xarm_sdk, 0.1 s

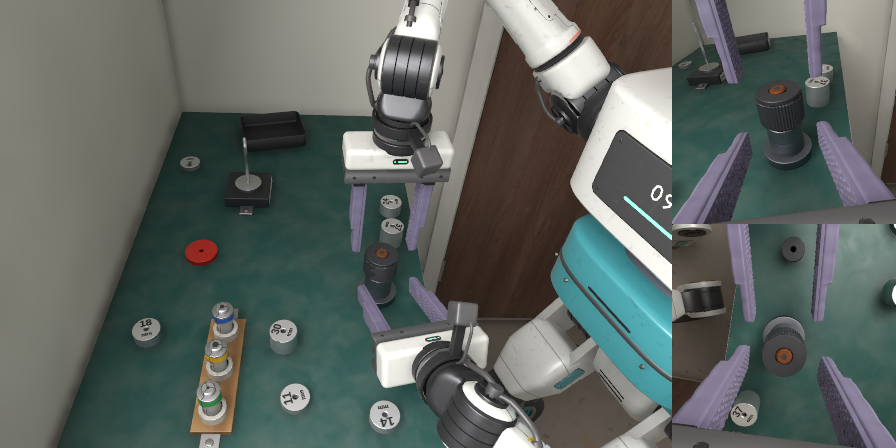R 397 -179 917, 0 0 -100, 97 -25 0, 68. L 402 -132 858, -10 -94 -34, -99 10 0, 66. Base. Camera 657 290 1428, -27 -69 -67, -94 33 4
right.set_servo_cartesian([397.1, -178.8, 917.2, 179.8, 0.0, 75.2])
right.set_gripper_position(450)
left.set_servo_cartesian([402.1, -131.7, 858.4, -179.5, -70.2, -96.4])
left.set_gripper_position(435)
base.move(0.0, 0.0, 0.0)

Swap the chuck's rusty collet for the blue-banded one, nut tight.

right.set_servo_cartesian([397.1, -178.9, 895.2, 179.8, -0.2, 75.4])
left.set_servo_cartesian([399.5, -157.2, 842.4, -179.4, -70.0, -96.4])
